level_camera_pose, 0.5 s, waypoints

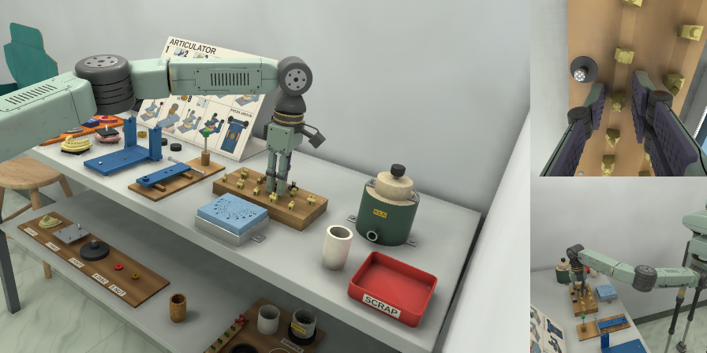R 76 413 824, 0 100 0, -45 0 -90, 26. Base. Camera 461, 5 43 90, 99 -10 0
R519603456500600500455500410026 B500500500

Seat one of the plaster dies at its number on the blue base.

R519603456500600500455500410009
